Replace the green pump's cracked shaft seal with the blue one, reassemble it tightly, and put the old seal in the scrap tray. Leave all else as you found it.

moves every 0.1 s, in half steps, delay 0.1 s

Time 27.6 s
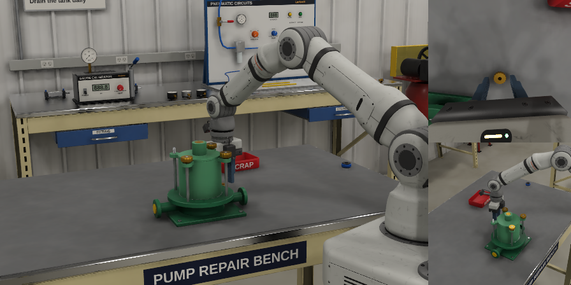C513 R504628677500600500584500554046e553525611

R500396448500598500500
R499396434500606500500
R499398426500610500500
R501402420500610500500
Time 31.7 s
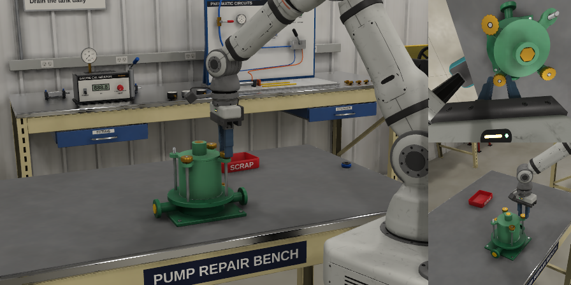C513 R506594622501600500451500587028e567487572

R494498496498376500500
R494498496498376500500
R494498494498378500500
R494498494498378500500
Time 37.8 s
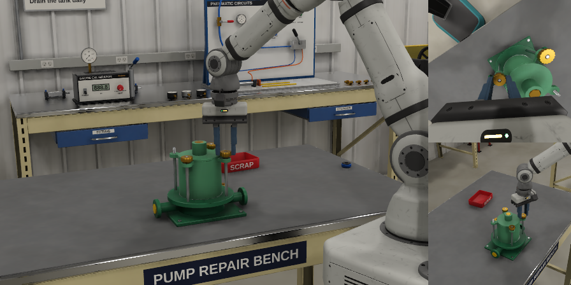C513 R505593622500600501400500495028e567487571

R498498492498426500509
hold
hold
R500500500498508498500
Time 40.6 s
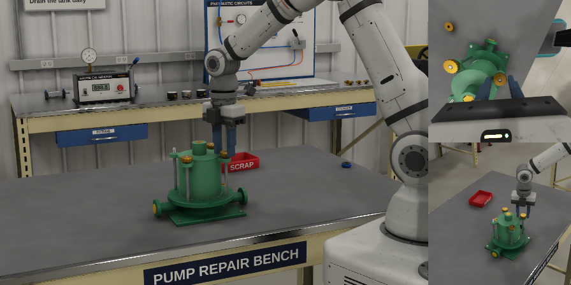C513 R505593621500600500559500420037e567487571

R500500500500504502500
hold
R500500500500500500500
hold
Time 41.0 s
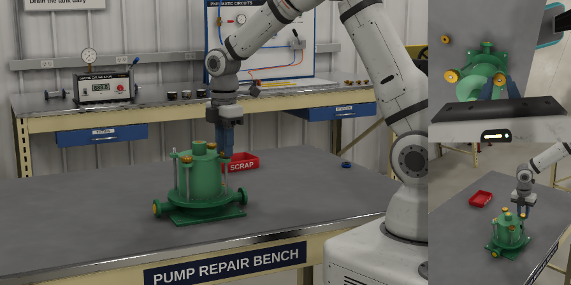C513 R505593621500600500549500413028e567487571

hold
R500500500500452500500
R500500500500402500500
R500500500500382500500
R500500502500380500500
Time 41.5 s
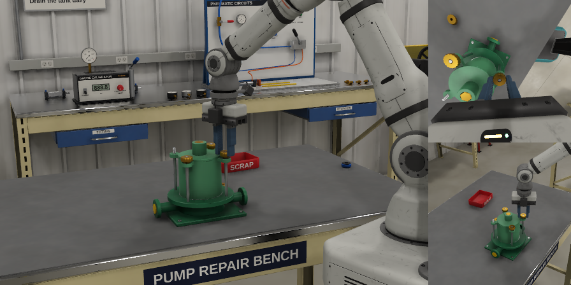C513 R505593621500600500587500451028e567487571

R498500502500380500500
R498500502500380500500
R496500504500380500500
R494498502500380500500
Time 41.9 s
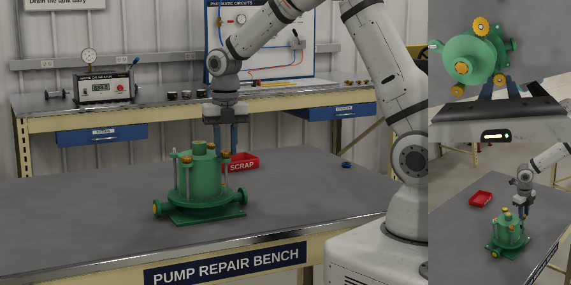C513 R506593621500600500593500536028e567487571

R494498502500380500500
R492498502500380500500
R492500502500380502500
R490500500500380502500
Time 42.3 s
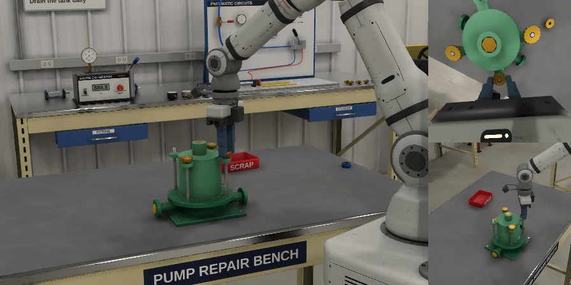C513 R506593621501600499543500590028e567487572

R490500498500380502500
R490498498500380502500
R490498496498380502500
R490498496498380502500
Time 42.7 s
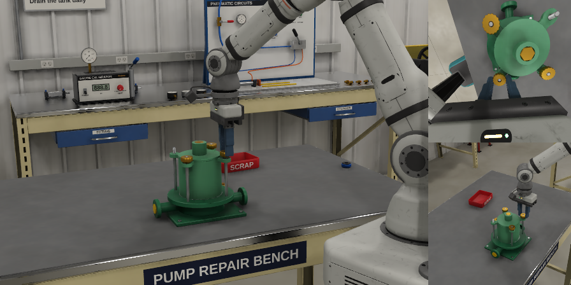C513 R506593622501600500449500586028e567487572

R490498494498380502500
R492498494498378502500
R492498492498378502500
R494498492498380500500
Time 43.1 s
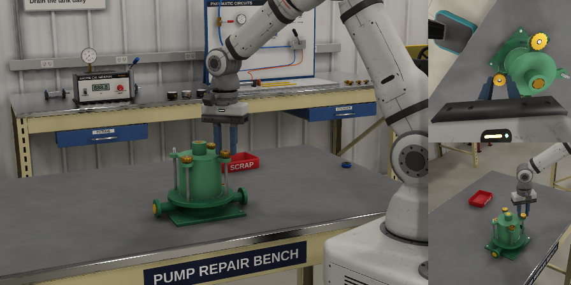C513 R506593622500600501401500516028e567487571

R494498492498380500500
R496498492498388500510
R498498492498428498509
hold
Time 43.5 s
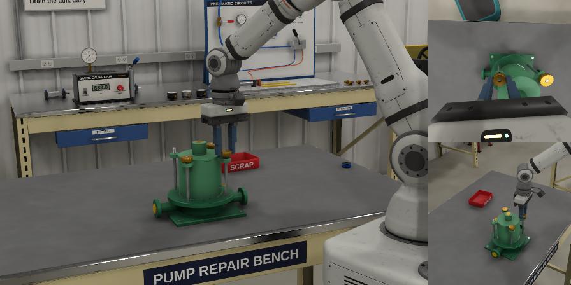C513 R505593622500600501414500449031e567487571

R498500498498496500500
R500500502498508500500
R500500500500548500500
R500500498500592500500
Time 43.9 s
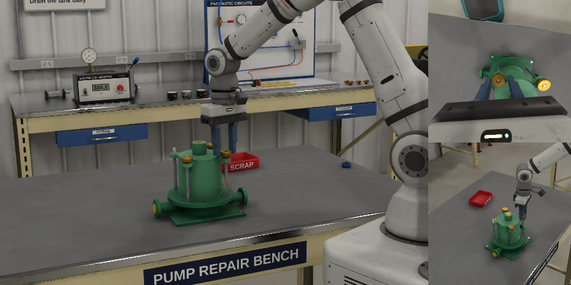C513 R505593621500600500414500449037e567487571

R502500498500616500500
R502500500500620500500
R500500500500620500500
R500498500500620500500
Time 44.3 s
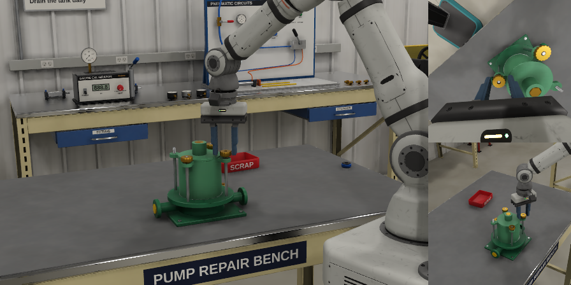C513 R505593621500600500404500528037e567487571

R500500500500620500500
R500500500502620500500
R500500500502620500500
R500498500500620500500
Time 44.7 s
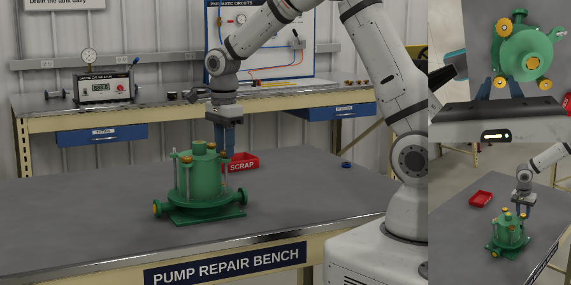C513 R505593621500600500470500595037e567487571

R500498500500620502500
R500500500500620500500
R500500498500620500500
R500500500500620500500
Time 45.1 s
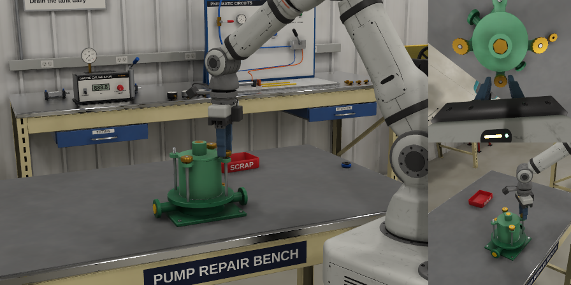C513 R505593621500600500544500590037e567487571

R500500500500620500500
R502500500500620500500
R500500500500620500500
R500498500500620502500
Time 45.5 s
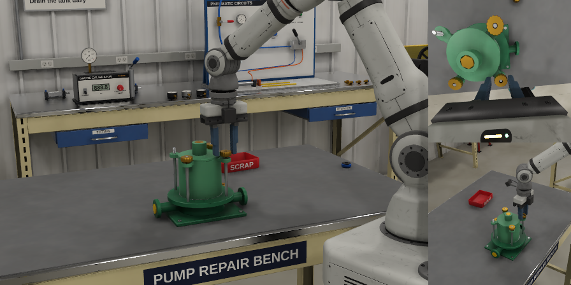C513 R505593621500600500599500513037e567487571

R500498500500618502500
R502500500500618500500
R500500500500620500500
R500500500500612500481
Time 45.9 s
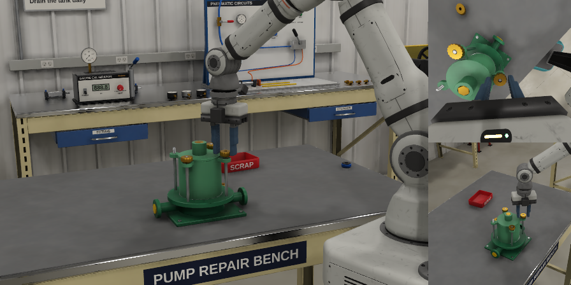C513 R505593621500600500581500441037e567487571

R500500500500572500500
R500500500500528500500
hold
hold
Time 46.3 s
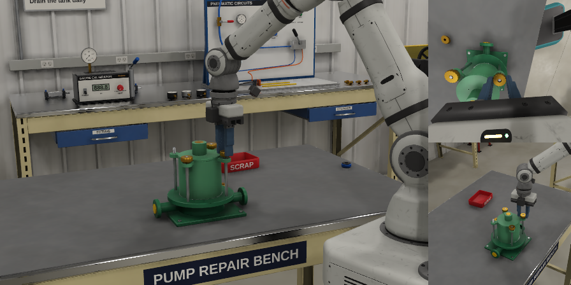C513 R505593621500600500549500413029e567487572

hold
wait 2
R500498500500452500500
R500498500500404500500
R500498500500382500500
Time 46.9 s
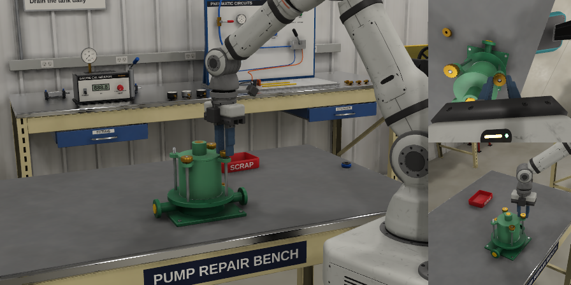C513 R505593621500600500575500433028e567487571

R498498500500380500500
R498498502500378500500
R496498502500378500500
R496498502500378500500
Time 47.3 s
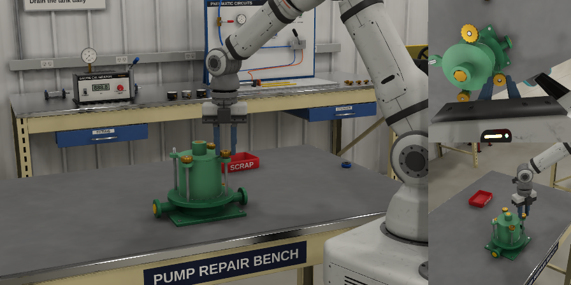C513 R506593621500600500600500503028e567487571

R494498502500380500500
R494498502500380500500
R492498502500378500500
R492498500500378502500
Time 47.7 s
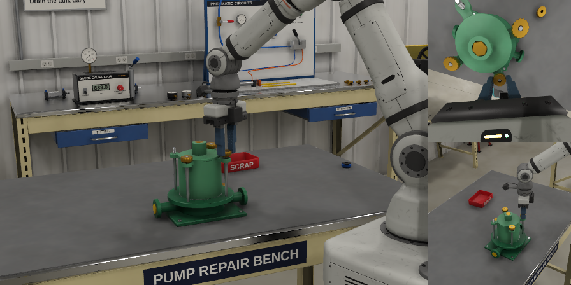C513 R506593621501600500562500578028e567487571

R492498500500380502500
R492498498500380502500
R490498498500378502500
R490498496498378502500
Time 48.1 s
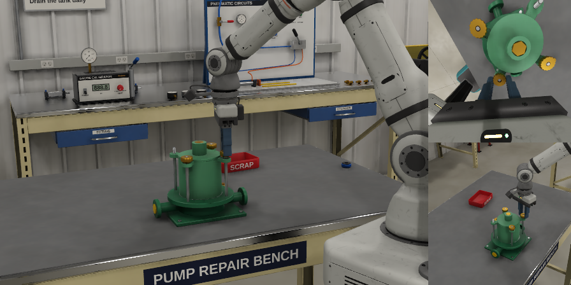C513 R506593622501600500480500598028e567487571

R492498496498378502500
R492498494498380502500
R492498494498380500500
R492496494498378500500
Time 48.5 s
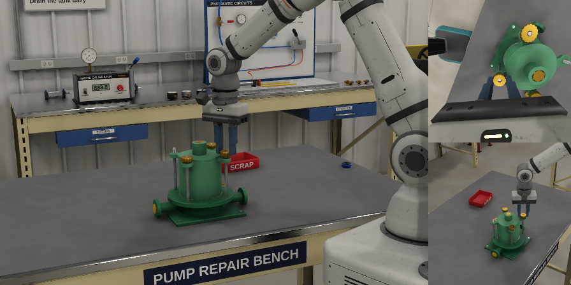C513 R506593622501600501412500548028e567487571

R494494494498378500500
R496494494498380502500
R496492494498388502500
R498494494498428500500
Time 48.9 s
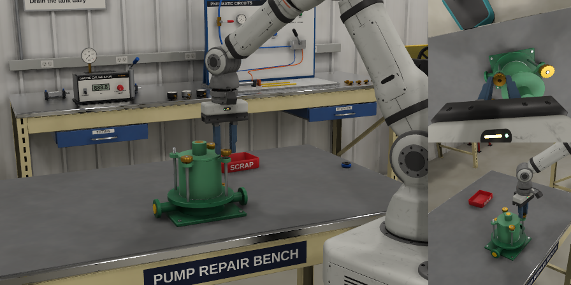C513 R505592622500600501407500464028e567487571

R498496494498472500500
hold
hold
R498476494
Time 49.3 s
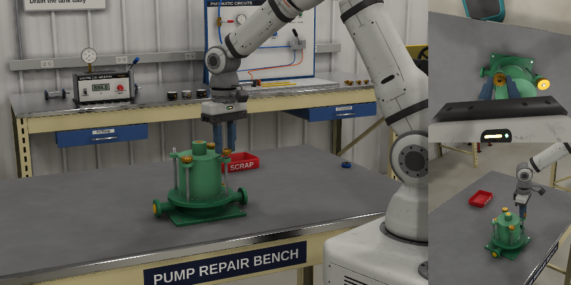C513 R505592622500600500417500444028e568486571

R500454496500506500500
R510442500500536500500
R524450509500572500500
R547478522500596500500
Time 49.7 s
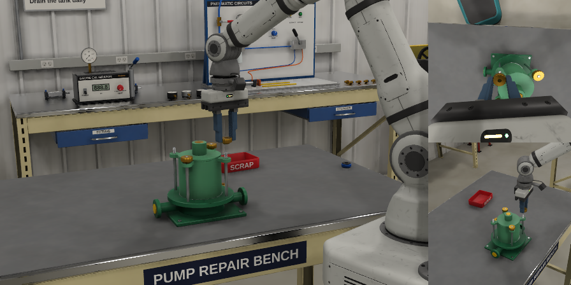C513 R506583622500600500409500460028e570485569

R563504529500606500500
R569526531500608500500
R565536529500608500500
R559546526500608500500
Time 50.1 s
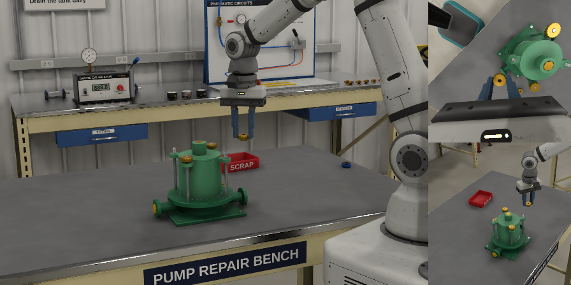C513 R521586629500600500410500543028e577483570

R555554524500610500500
R551562522502610500500
R549568522502608500500
R547572520500608500500
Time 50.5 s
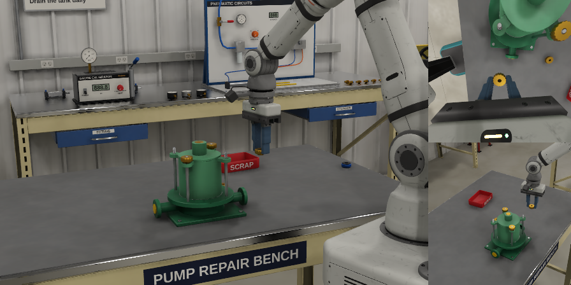C513 R530597633500600500459500591028e578484574

R545574520500610500500
R543576518500610500500
R539576516500608500500
R529574513500604500500
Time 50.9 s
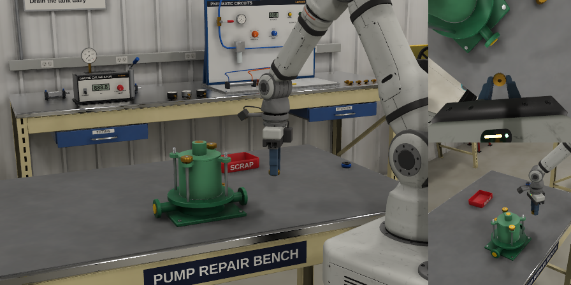C513 R540615638500600500545500589028e576489585

R520572509500596500500
R512564504500570500500
R506554502500540500500
R502538500500518500500
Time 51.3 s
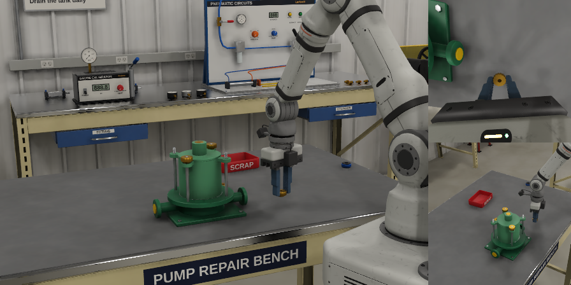C513 R543627639500600500582500557028e573494592

R500526500
hold
hold
R500500500
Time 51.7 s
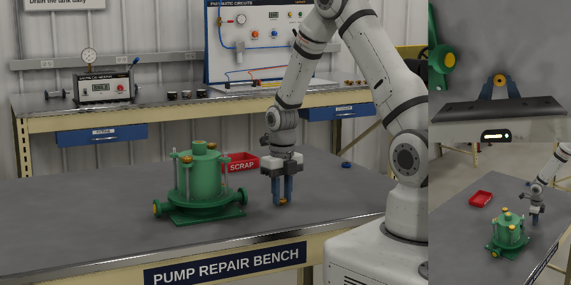C513 R543632639500600500585500553028e571497595

hold
R500500498500500500518
hold
hold
R500500500
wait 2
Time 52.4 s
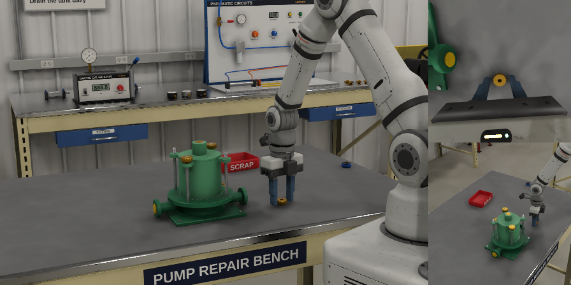C513 R543632639500600500585500553046e571497595

R500496500
R500476500500506500500
R496452498500516500500
R484424493500540500500
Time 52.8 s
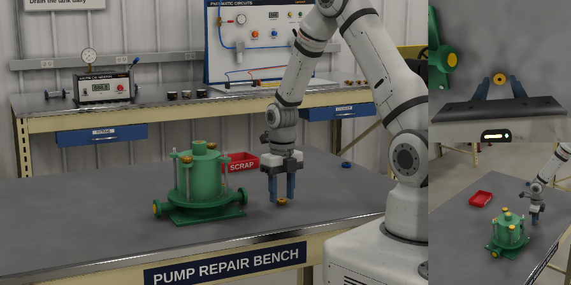C513 R543629639500600500587500550046e572496594

R469406487500562500500
R453398482500576500500
R439398476500580500500
R433400473500580500500
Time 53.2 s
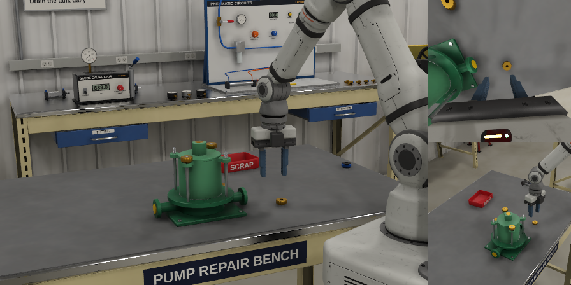C513 R536610636500600500600500507046e575488583

R429402471500580500500
R423408467500584500500
R414418463500586500500
R404434460500588500500
